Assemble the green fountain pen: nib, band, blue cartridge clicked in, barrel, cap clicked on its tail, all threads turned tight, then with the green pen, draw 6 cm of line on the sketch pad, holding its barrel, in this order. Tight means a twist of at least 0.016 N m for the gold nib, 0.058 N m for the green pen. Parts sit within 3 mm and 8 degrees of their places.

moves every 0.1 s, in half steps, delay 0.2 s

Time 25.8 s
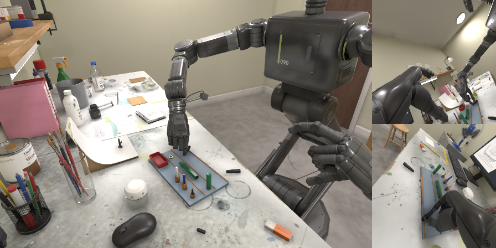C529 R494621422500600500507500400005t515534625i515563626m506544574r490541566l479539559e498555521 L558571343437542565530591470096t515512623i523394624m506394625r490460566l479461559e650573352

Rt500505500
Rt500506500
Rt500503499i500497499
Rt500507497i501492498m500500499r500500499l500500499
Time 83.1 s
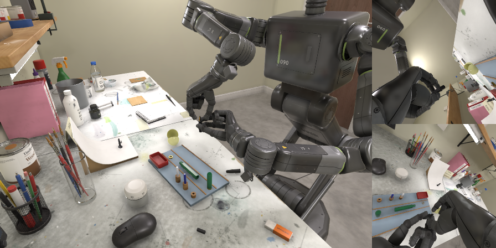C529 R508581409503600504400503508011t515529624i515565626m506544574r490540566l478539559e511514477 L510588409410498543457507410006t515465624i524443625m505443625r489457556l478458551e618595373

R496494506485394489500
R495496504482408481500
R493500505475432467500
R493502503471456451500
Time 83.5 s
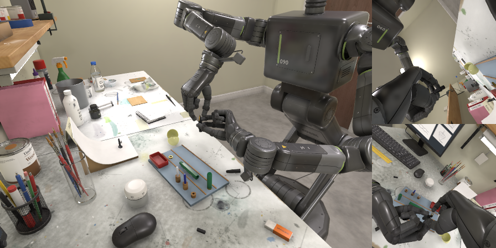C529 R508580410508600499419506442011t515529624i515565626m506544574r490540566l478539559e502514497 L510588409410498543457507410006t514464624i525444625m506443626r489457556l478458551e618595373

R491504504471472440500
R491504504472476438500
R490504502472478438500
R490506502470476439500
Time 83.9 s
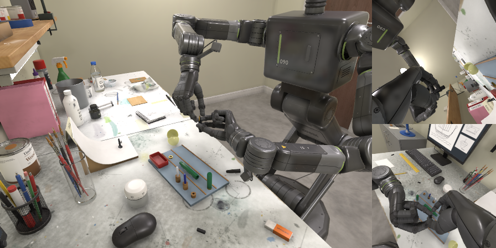C529 R507580410540591489443515419011t515529624i515565626m506544574r490540566l478539559e497526513 L510588409410498543457507410006t514464624i525444625m506443626r489457556l478458551e618595373

R492508501470476439500
R496508501470476439500
R497508499470474439500 Lt503484495m500509496
R497508499470474439500
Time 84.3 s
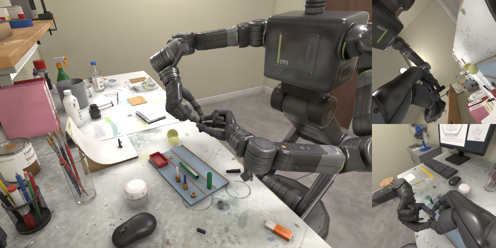C529 R506581410574565484463519409011t515529624i515565626m506544574r490540566l478539559e497544517 L510588409410498543457507410006t514464624i525444625m506443626r489457556l478458551e618595373

R499508498471474440500
R501508497473476440500e537580416
R501508497474476443500e548574401 Lt502483494
R501510497477478445500e555558385 Lt502482493m500509495
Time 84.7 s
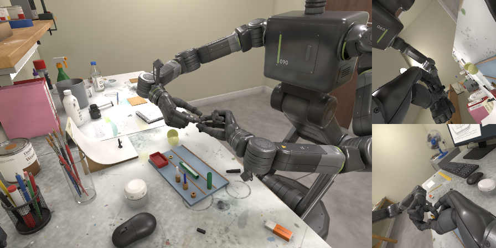C529 R506581410595528489486511402011t515529624i515565626m506544574r490540566l478539559e501561508 L510588409410498543457507410006t515465624i525444625m506443626r489457556l478458551e618595373

R504510499482484458500e546530401
R506510500491490476500e531512435 Lt502481493i497509496
hold
R503500501499498498500 Li497510496m498510495
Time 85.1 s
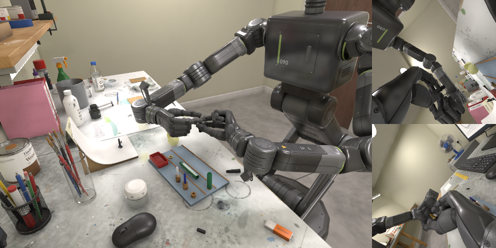C529 R506582409600495500500500400011t515529624i515565626m506544574r490540566l478539559e510572490 L510588409409498542457507410006t515464624i525444625m507443625r489457556l478458551e618595373

R501498502 Lt503480492
hold
Li498511496m500509496
hold
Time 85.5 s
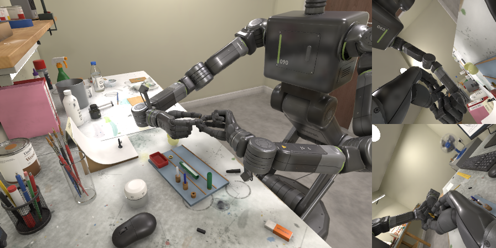C529 R506583409600493501501499400011t515529624i515565626m506544574r490540566l478539559e512573486 L510588409410498543457507410006t515464624i524444625m505444625r489457556l478458551e618595373

hold
hold
hold
R503498503502500499500
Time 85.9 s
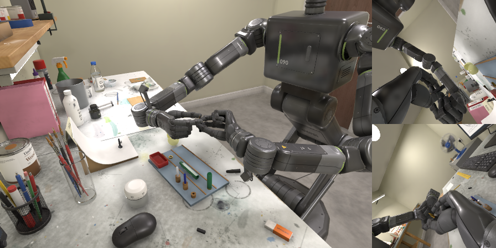C529 R506583409600493501501499400011t515529624i515565626m506544574r490540566l478539559e512573486 L510588409410498543457507410005t515464624i524443625m506443625r489457556l478458551e618595373

R501500504503500497500 Lt501481493
hold
hold
R503498501
hold
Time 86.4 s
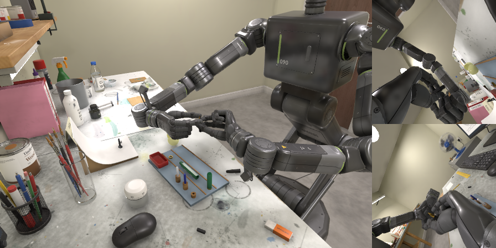C529 R506583410600491501501500400011t515529624i515565626m506544574r490540566l478539559e512573486 L510588409410498543457507410006t515464624i524444625m506443625r489457556l478458551e618595373

hold
hold
hold
R505496502
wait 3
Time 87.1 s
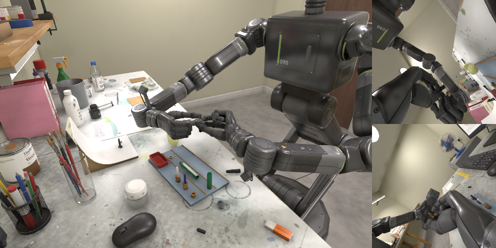C529 R506583410600491501501500400011t515529624i515565626m506544574r490540566l478539559e512573486 L510588409410498543457507410006t515464624i524444625m506443625r489457556l478458551e618595373

Rt500502500i501496499
Rt500505500i501494500
hold
Rt500505500i500495500
Rt500505500i501494500
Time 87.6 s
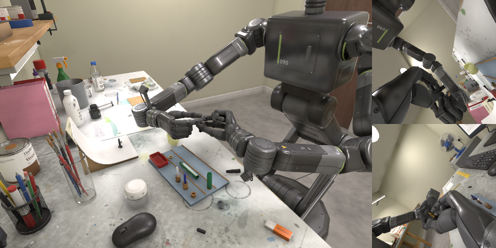C529 R507583410600491501501500400007t515531624i516561626m506544574r490540566l478539559e512573486 L510588409410498543457507410006t515464624i524444625m506444625r489457556l478458551e618595373

Rt500505500i501494500
Rt499506500i500499500
R503498501t499507499
Rt499507499
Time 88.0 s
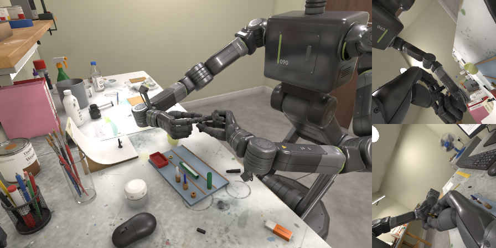C529 R507583410600491501501500400001t516534625i516556626m506544574r490540566l478539559e512573487 L510588409410498543457507410005t514464624i524444625m506443625r489457556l478458551e618595373

Rt499505499i500497499
Rt499506498i501491498m500500498r500500499l501500499
Rt499507497m500500497r500500497l501500497
Ri501491497m500500497 Lt503480492i498510496
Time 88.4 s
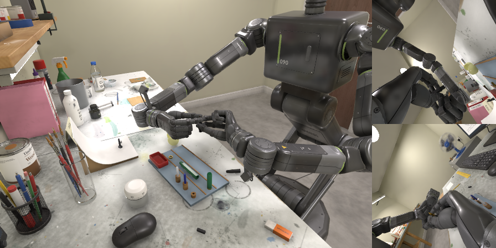C529 R507583410600491501501500400000t516537625i516557626m506544574r490540566l478539559e512573486 L510588409410498543457507410005t514465624i524444625m506444625r489457556l478458551e618595373

Rt499508497m500500497r500500497
Ri501493498m500500497r500500497l500500498
Rm500500497
R501498504502508499500
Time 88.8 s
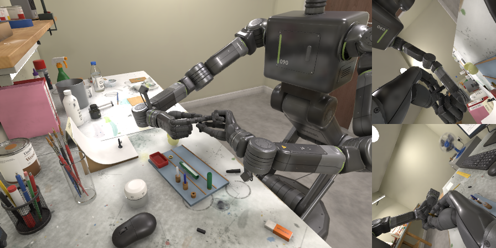C529 R507583410600491501501500400000t516537625i516555626m506544571r490540563l479539556e512573486 L510588409410498543457507410005t514465624i524444625m506444625r489457556l478458551e618595373

R502500506503520501500m500500497r500501498l500501498
R503500507503530501500e502554589
R504498509503534501500e509554591
R504498509502536499500
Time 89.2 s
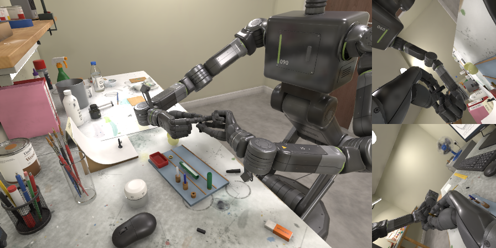C529 R507583410599492494494502400000t516537625i516556626m507544567r490541560l478540554e511576492 L510588409410498543457507410005t514465624i524444625m506444625r489457556l478458551e618595373

R503498507502536499500
R502498506502530499500
hold
hold
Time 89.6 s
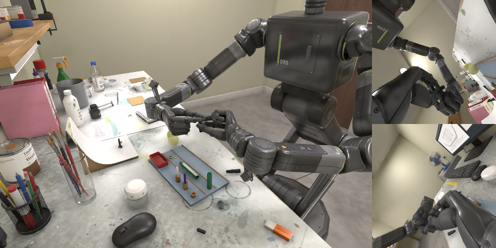C529 R507583410595492471471503404000t516537624i516556626m507544566r490541559l478540553e513585509 L510588409410498543457507410005t515465624i524444625m506444625r489457556l478458551e618595373

hold
Rt500509498i502490496r500501499
R503498501500502500500t500512497i502487495m500500499r500501498l500501499
R504498505503514501500m500501498
R505500507503528501500t500512496r500501498l500501498
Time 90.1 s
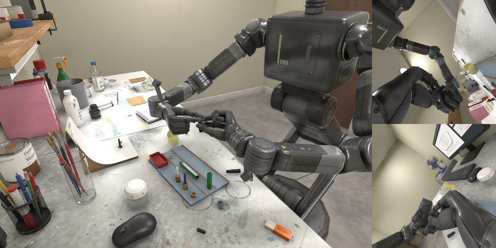C529 R506583410594492467467504406000t516538624i516556626m507544566r490541559l478540553e514587513 L510588409410498543457507410005t515465624i524444625m506444625r489457556l478458551e618595373

R505500509503538501500m500501498
R505498509503542501500i502487495m500500498
R505498509504542500500
R507498506504542499500
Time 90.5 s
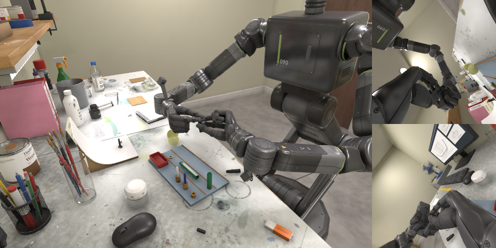C529 R507583410588493454454505411000t516539624i516555626m507545564r490543557l478542551e516590521 L510588409410498543457507410005t515465624i524444625m506444625r489457556l478458551e618595373

R507500506504540499500
R507500506503540501500e501486553
R507498506503540501500
R508498505503538501500
